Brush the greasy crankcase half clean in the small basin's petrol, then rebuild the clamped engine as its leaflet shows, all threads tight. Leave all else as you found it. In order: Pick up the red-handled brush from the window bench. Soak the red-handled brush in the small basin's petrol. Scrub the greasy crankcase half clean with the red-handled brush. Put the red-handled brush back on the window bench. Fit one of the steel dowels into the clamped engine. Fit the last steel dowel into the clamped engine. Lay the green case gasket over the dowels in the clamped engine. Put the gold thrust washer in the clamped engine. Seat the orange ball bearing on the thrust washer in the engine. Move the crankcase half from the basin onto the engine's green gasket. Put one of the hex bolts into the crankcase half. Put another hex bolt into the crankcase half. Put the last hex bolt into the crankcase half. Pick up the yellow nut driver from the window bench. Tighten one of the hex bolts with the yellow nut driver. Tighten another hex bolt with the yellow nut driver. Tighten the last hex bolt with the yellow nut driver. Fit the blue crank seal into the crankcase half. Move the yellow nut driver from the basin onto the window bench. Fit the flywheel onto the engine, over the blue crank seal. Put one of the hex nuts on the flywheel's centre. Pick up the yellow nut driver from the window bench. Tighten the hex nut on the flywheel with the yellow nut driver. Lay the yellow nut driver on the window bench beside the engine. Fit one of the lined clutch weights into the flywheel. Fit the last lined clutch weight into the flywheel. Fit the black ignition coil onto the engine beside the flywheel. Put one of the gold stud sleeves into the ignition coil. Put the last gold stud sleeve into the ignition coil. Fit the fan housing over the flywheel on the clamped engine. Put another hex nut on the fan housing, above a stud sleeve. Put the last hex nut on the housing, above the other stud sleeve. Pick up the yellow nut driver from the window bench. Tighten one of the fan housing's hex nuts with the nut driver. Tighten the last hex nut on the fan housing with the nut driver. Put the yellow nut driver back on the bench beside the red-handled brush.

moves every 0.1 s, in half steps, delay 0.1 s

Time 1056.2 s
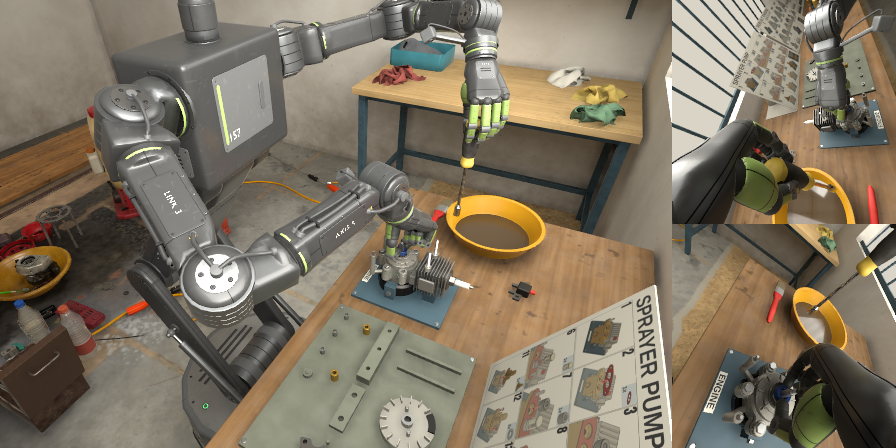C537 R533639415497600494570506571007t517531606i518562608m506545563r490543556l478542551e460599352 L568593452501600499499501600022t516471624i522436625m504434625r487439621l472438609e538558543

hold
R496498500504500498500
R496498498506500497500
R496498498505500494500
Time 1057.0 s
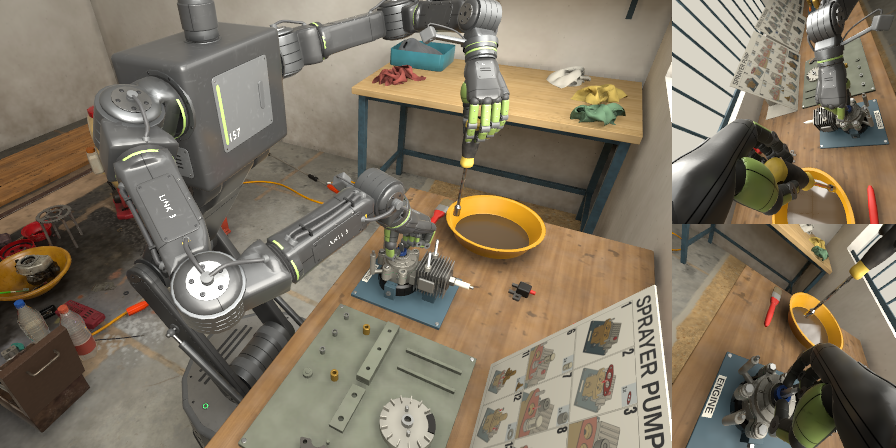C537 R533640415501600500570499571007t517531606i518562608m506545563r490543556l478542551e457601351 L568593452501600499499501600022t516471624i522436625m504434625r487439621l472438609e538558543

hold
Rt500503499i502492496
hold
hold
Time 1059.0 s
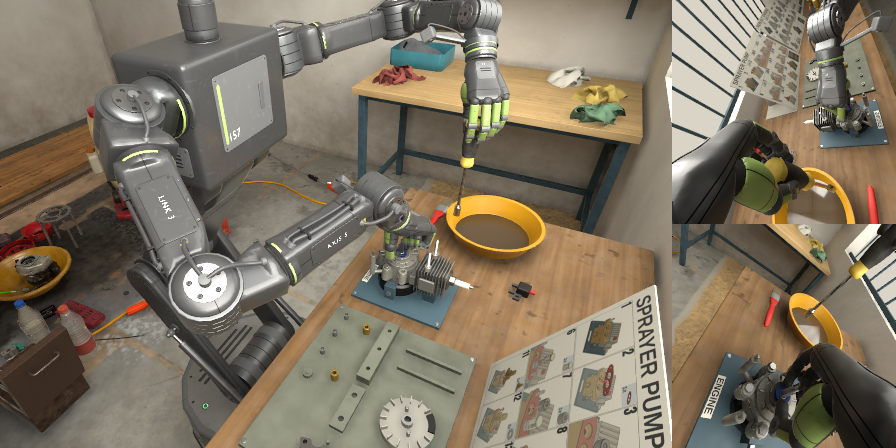C537 R533640415502600501570498571008t517531607i518562608m506545563r490543556l478542551e456602350 L568593452501600499499501600022t516471624i522436625m504434625r487439621l472438609e538558543

Rt500494500i500506500m500499503r500499502l500499501
Rt500497500i499506500m500499506r500496504l501497503
Rt500499499m500500506r500497506l501498506 Lt501477491i498512496m500508498r500502500l500502500
R498498502i498502500m500500506r500498506l501499506 Lt499486494i499505499m500508498r501504499
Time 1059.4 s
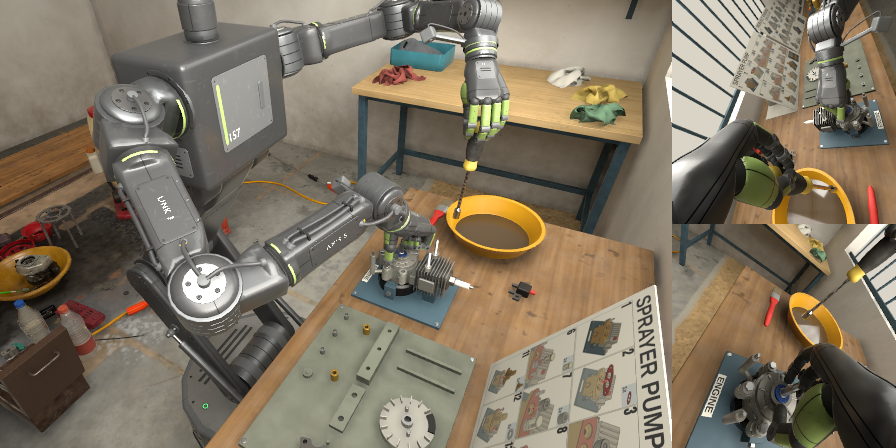C537 R533640415502600501571498571016t517525607i518568608m506544567r490540559l478539553e456602350 L568593451501600499499501600000t518454619i521446622m504440622r487439622l472438609e538558543

Ri499500500m500500505r500500503l500500502 Li500507498m500503500r501503499l500503500
Ri500499500m500500504r500500502l500500502 Lt498511506i501497503m500499503r500504500l500504500
Rr500500502l500500502 Lt499510506i500499502m500499503l500505500
Ri500499500 Lt499506504i500501501m500501502r500503501l500505500
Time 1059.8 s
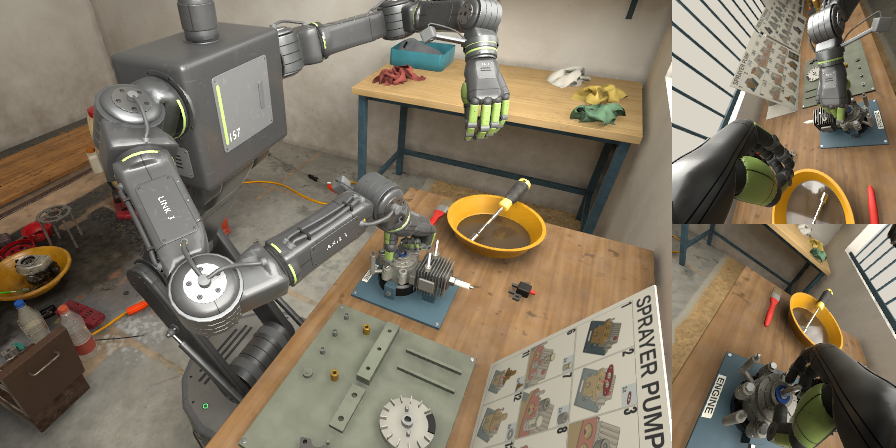C537 R533641415502600501570498571016t517526606i517569608m506544573r490540564l479539558e456602350 L568593452501600499499501600000t515457622i521443625m504442624r488443621l472442609e538558543

Rr500500502 Lt500498501i500504500m500504500r500504500l501504500
Lt500496500i500505500m500505500r500504500
R498486500 Li500505500m500505500r500503500
R496464498 Lt500496499i500502499m500501500
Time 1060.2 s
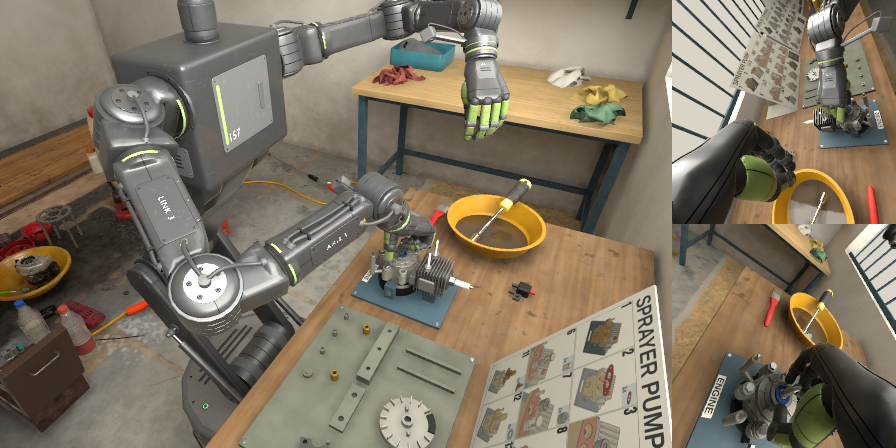C537 R533640415502600501570498571015t517526606i517568608m506544574r490540566l478539559e456602350 L568593452501600499499501600000t515459624i521447626m504447625r488448622l473447609e538558543

R496450498 Lt502485494i499508496m500503498
R498448498 Lt502482493i499509496m500503498
R498460500 Lt501493498i499505499m500501500
R498480500 Lt501498500i500503500m500500501
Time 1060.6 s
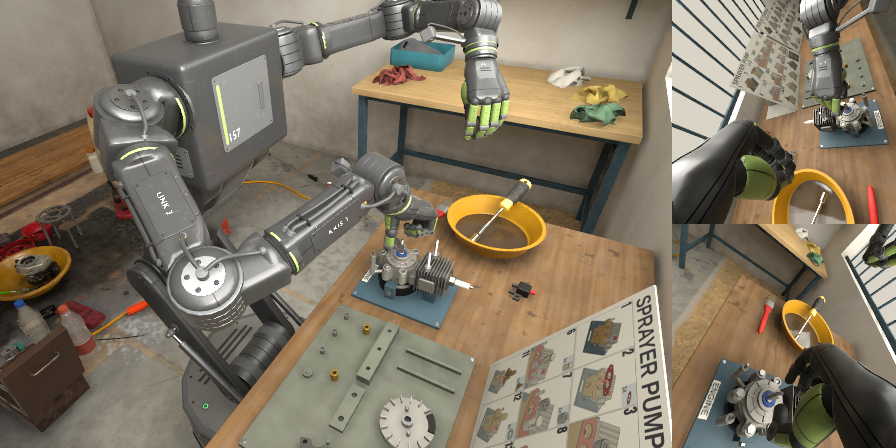C537 R533630415502600501570498571015t517526606i517568608m506544574r490540566l478539559e458598349 L568593452501600499499501600000t514455623i521447625m504448624r488449622l473447609e538558543

Lt501499500i500503499
hold
Lt501497499m500501499
Lt500498499i499500500m500500499
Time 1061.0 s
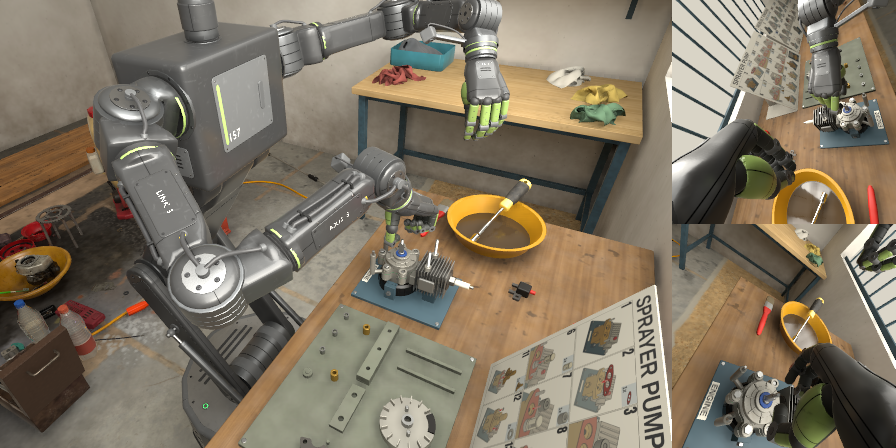C537 R533629415502600501570498571015t517526606i517568608m506544574r490540566l478539559e458597349 L568593452501600499499501600000t515457624i522447626m504448625r488449622l473447609e538558543

Lt500511502i501487503m500492502r500504497l500501500
Lt500527503i502467503m500474504r502514483l505509493
Lt500547500i502457499m501462503r503516462l509517475
Lt501538499i501468497m502457498r502506454l506514460
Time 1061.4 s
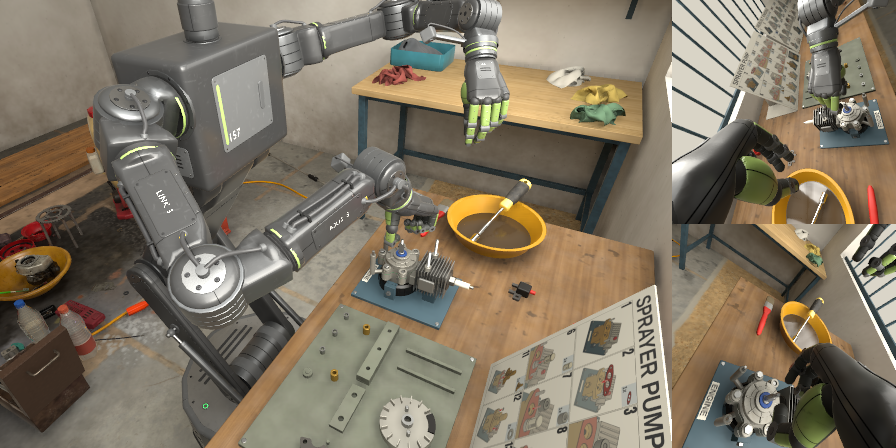C537 R533629415502600501570498571015t517526606i517568608m506544574r490540566l478539559e458597349 L568593452501600499499501600034t515475627i523423629m504430629r490460609l477454604e538558543

Lt501525497i501479495r500495468l500502463
Lt500513497r499494486
Lt500507498l499497493
Lr500500498l500499497
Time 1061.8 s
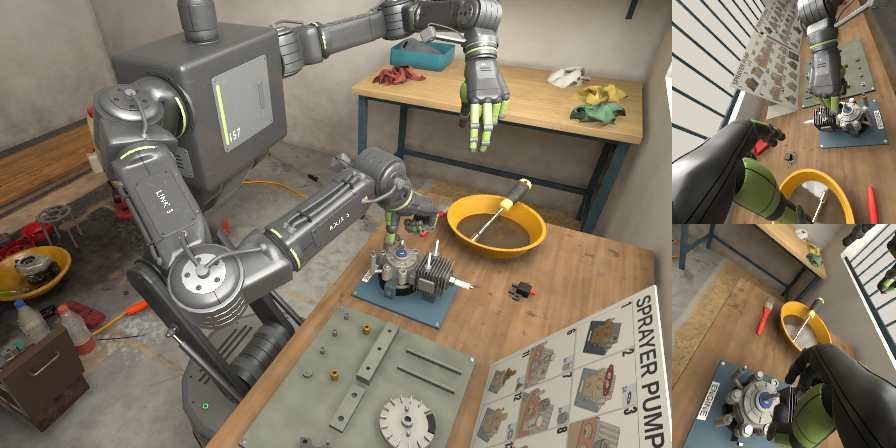C537 R533629415502600501570498571015t517526606i517568608m506544574r490540566l478539559e458597349 L568593452501600499499501600096t515510624i524395624m506395626r490460568l479461562e538558543

Ll500500498
Li500501501
L506508503500494498500t500489501i500517501m500511499
L521526510501486494500
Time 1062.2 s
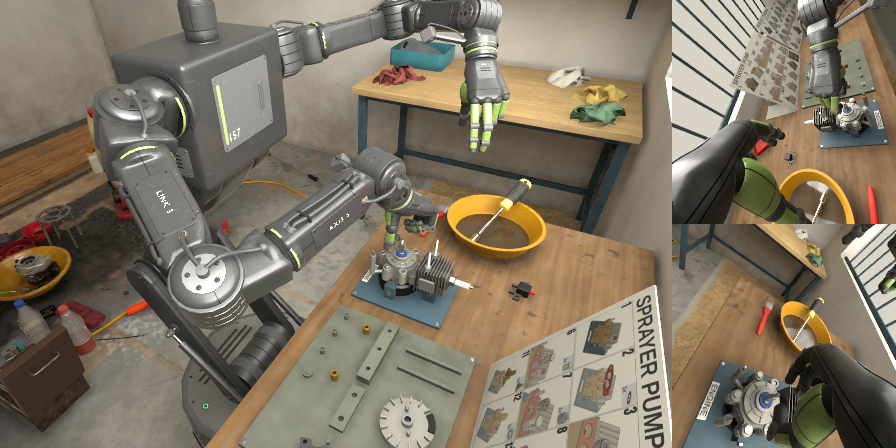C537 R533629415502600501570498571015t517526606i517568608m506544574r490540566l478539559e458597349 L568593452501600499498501600096t515511623i524395624m506395626r490460566l478461560e538558543

L534540520501478490500t500486501i500512500m500511500
L542550522501472488500t500488500i500512500m500513500
L544554523501470486500t500488500i500513500m500512500
L546554523503470486500t500489500i500511500m500512500
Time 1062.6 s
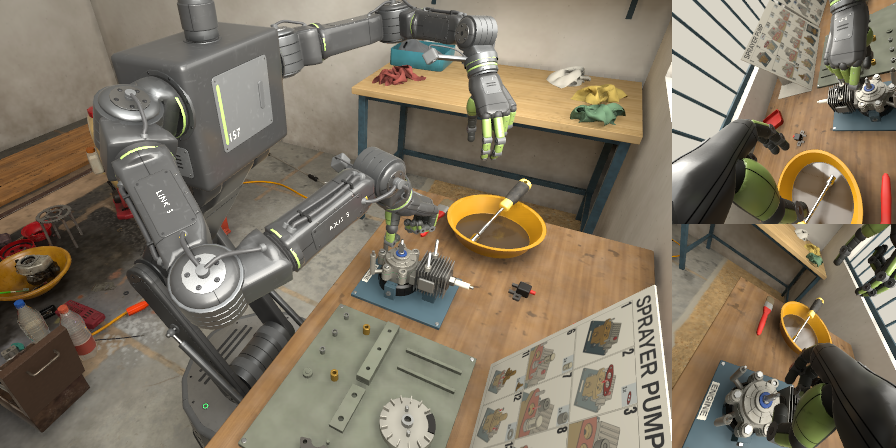C537 R533629415502600501570498571015t517526606i517568608m506544574r490540566l478539559e458597349 L577603456508600501480501598064t515493625i524417625m506413625r490460566l478461560e537561546

L546552523503470486500t500490500m500510500
L546554523503470486500t500495500i499503500m500503500r500500499
L546554521505470486500t500499500i500501500m500503500r500499500e505508492
L546554521507470489500t500496499i500503499m500503499
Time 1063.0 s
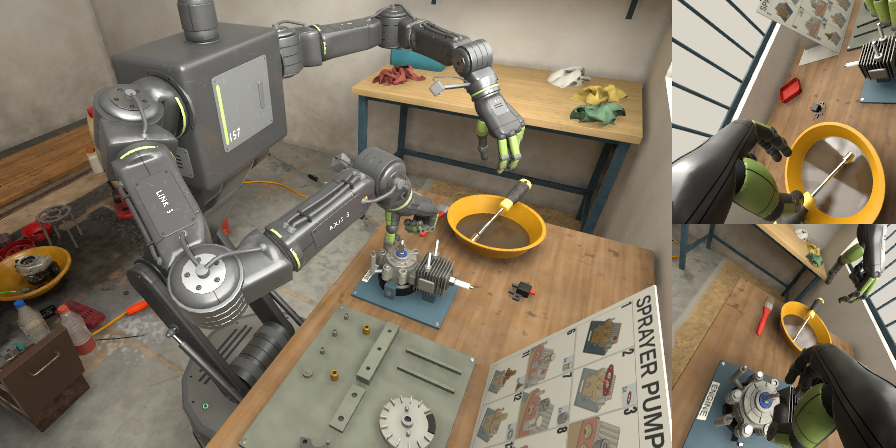C537 R533629415502600501570498571015t517526606i517568608m506544574r490540566l478539559e458597349 L588616461517598507458501591044t515483625i524425625m506422625r490460566l478461560e536564548

L544554521507470489500t501486498i499507499m500508499r500499498l500500498
L540560518507470489500t500496499i500501500m500502500r500501500l501500500
L531560513507474489500t499504501i500496501m500498501r500501501
L514556505505482492500t499507501l500500501
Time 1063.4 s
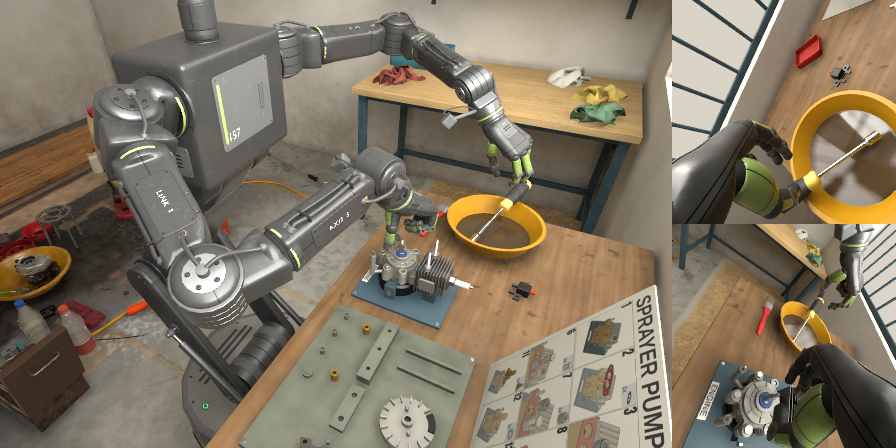C537 R533629415502600501570498571015t517526606i517568608m506544574r490540566l478539559e458597349 L599629466522596516439501579033t516476623i523429625m506427625r490460565l479461559e538567545

L502538500502490496500
L498516500
hold
L496496500500500498500
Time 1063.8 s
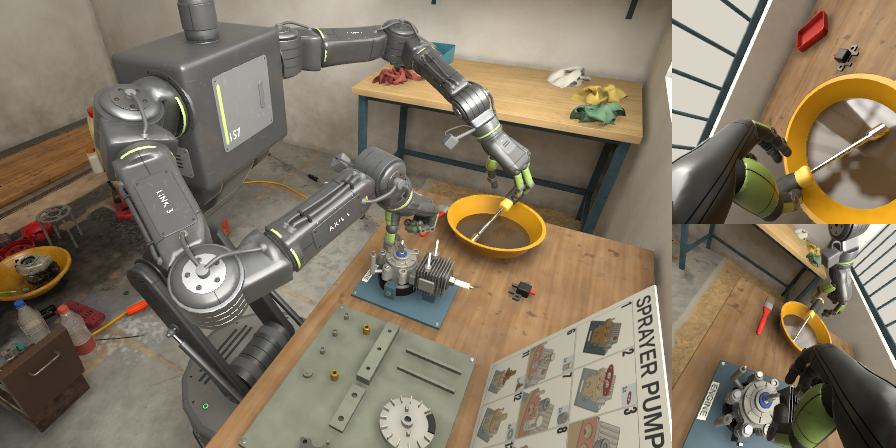C537 R533629415502600501570498571015t517526606i517568608m506544574r490540566l478539559e458597349 L600636467523595519434501575042t515481624i523425626m506425625r490460566l478461560e539571542

hold
hold
L504516500
L510534503
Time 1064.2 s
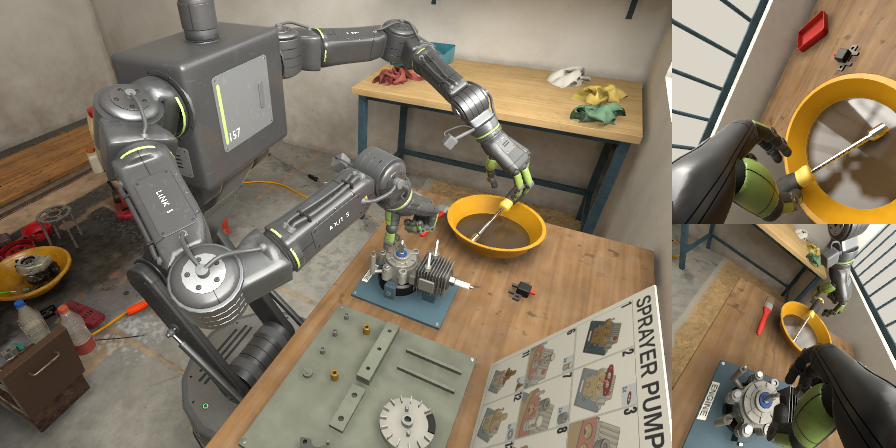C537 R533629415502600501570498571015t517526606i517568608m506544574r490540566l478539559e458597349 L600636467524595519434501575042t515481624i523425626m506425625r490460566l478461560e539571542

L510538503e505510486
L508532505
L506528505
L502524504
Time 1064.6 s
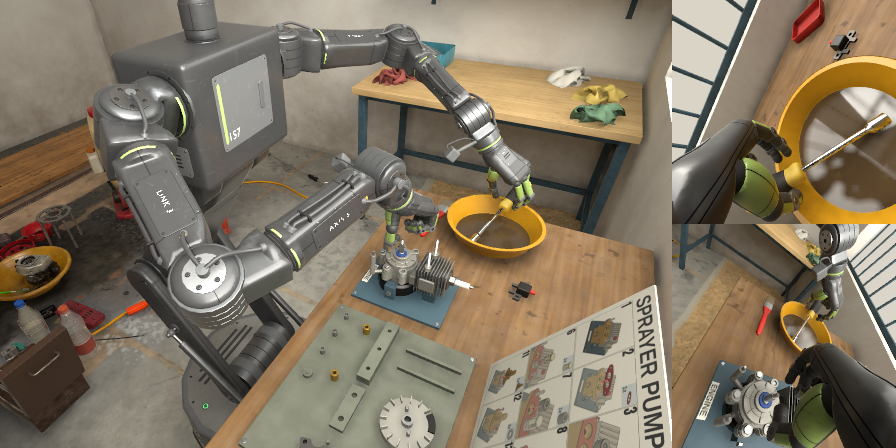C537 R533629415502600501570498571015t517526606i517568608m506544574r490540566l478539559e458597349 L603645468523595519434501575042t515481624i523425626m506425625r490460566l478461560e540573540

L500510502
hold
hold
hold
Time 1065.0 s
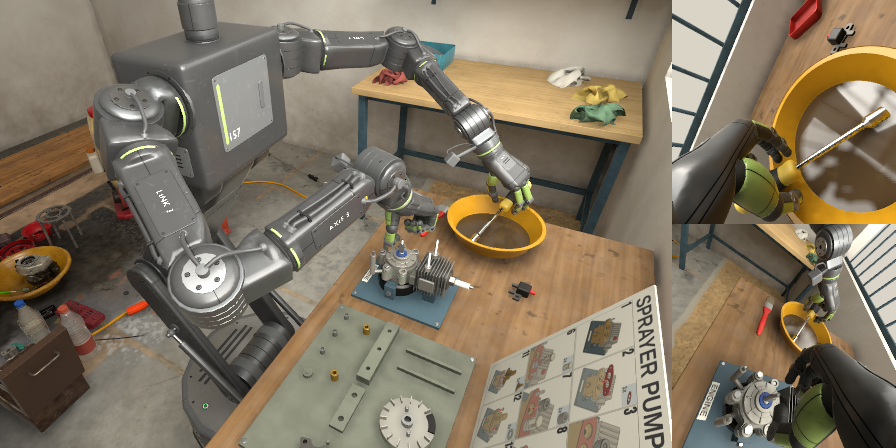C537 R533629415502600501570498571015t517526606i517568608m506544574r490540566l478539559e458597349 L603648468524595519434501575042t515481624i523425626m506425625r490460566l478461560e540575540

hold
hold
hold
hold
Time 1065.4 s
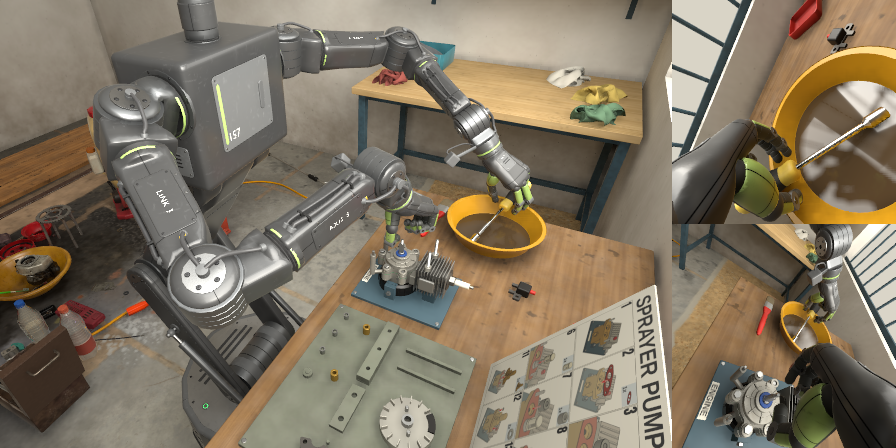C537 R533629415502600501570498571015t517526606i517568608m506544574r490540566l478539559e458597349 L603648468524595519434501575042t515481624i523425626m506425625r490460566l478461560e540575540

Lt500494500i500506500m500505500
hold
Lt500495500i500506500m500505500
Lt500496500i500506500m500505500
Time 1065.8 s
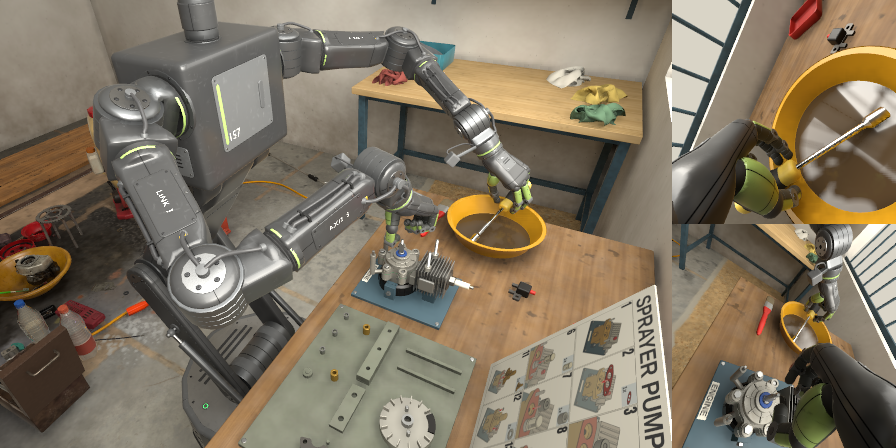C537 R533629415502600501570498571015t517526606i517568608m506544574r490540566l478539559e458597349 L603648468524595519434501575032t515476624i523430626m506429625r490460566l478461560e540575540

Lt500496500i500506500m500505500
Lt500496500i500506500m500505500
Lt500496500i500501500m501505500
Lt500501500i500500499m501505500
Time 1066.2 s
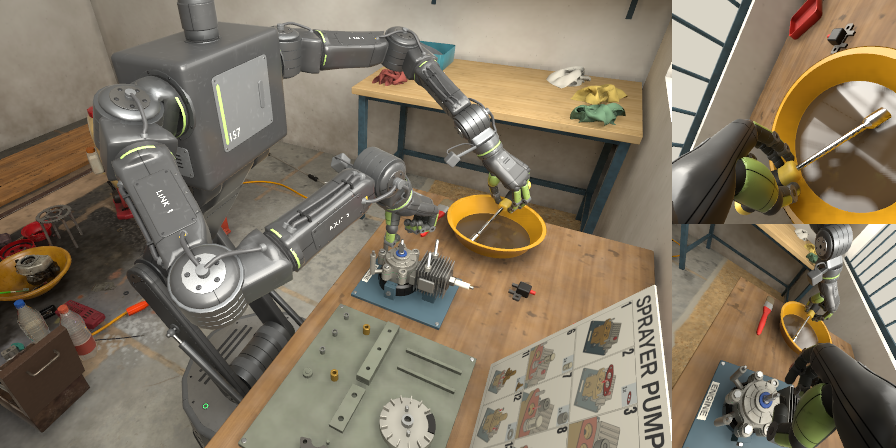C537 R533629415502600501570498571015t517526606i517568608m506544574r490540566l478539559e458597349 L603648468524595519434501575023t515473625i524435626m506435626r490460566l478461560e540575540

Lt500494499i500506499m500502499
Lt501483495i499511497m499506497r500500498l501500498
Lt503472490i498515495m499511494r500500497
Lt503470489i497515495m499512495r500500497l501500497
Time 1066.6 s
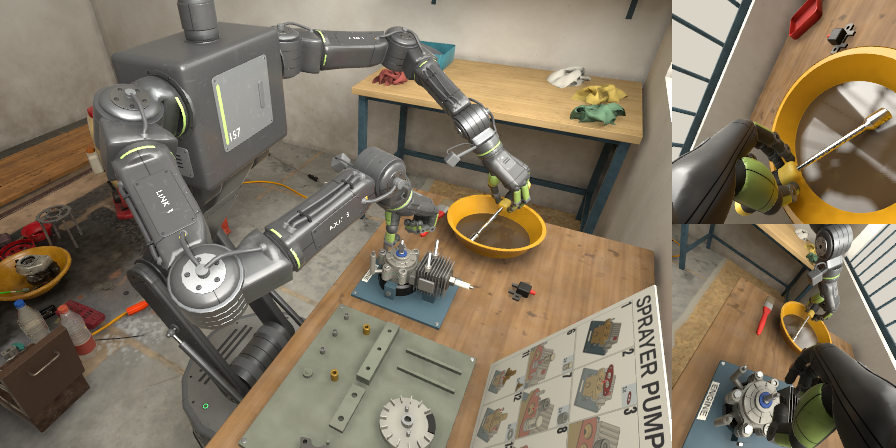C537 R533629415502600501570498571015t517526606i517568608m506544574r490540566l478539559e458597349 L603648468524595519434501575021t515472624i524437626m506437625r490460565l479461559e540575540

Li497515495r500500497
Lr500500497l501500497
Li498516494r500500497
Lt504472489r500500497l500500498
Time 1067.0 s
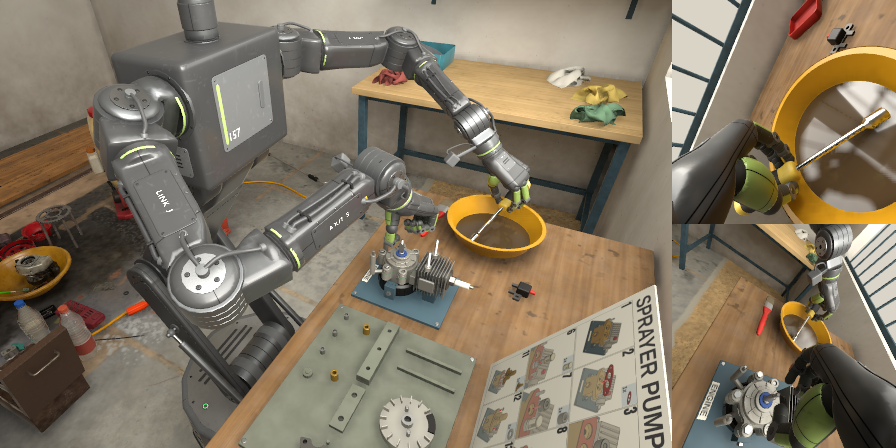C537 R533629415502600501570498571015t517526606i517568608m506544574r490540566l478539559e458597349 L603648468524595519434501575020t514471624i524437626m505437625r490460561l479461555e540575540

Lr500500497l500500498
L498492500
L498484498m500512495r500499498l500499498
L496472498
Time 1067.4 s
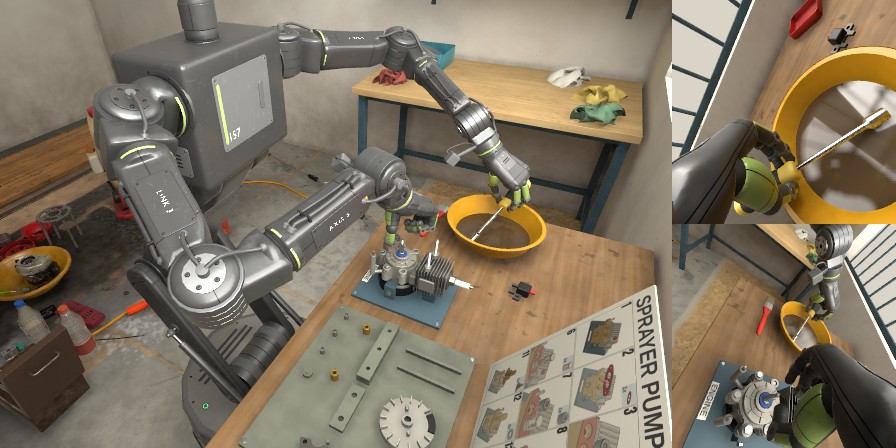C537 R533629415502600501570498571015t517526606i517568608m506544574r490540566l478539559e458597349 L603647468524595520434501575019t515471624i524437626m506437625r491461558l479461553e540575540

L496462500
L496452500r499499499l500499499
L498446500
L498448498
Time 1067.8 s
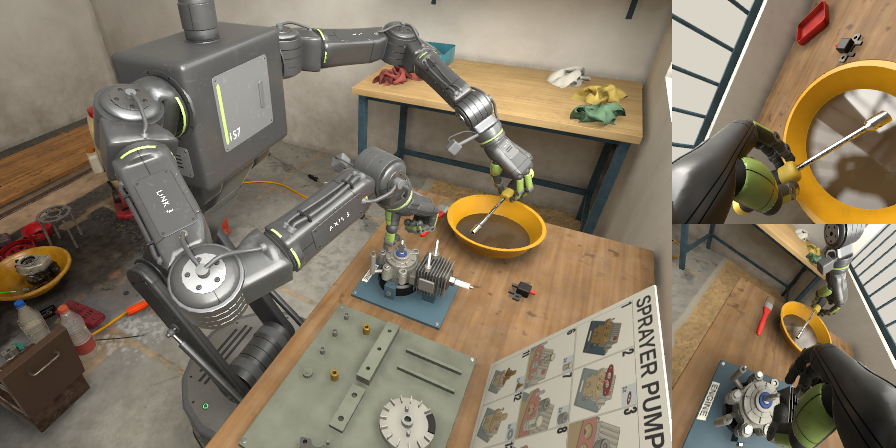C537 R533629415502600501570498571015t517526606i517568608m506544574r490540566l478539559e458597349 L603639468524595519434501575019t515471624i524437626m506437625r490459557l479459551e539572541

L496450498r500498499l500499500
L496462500
L498480500
hold
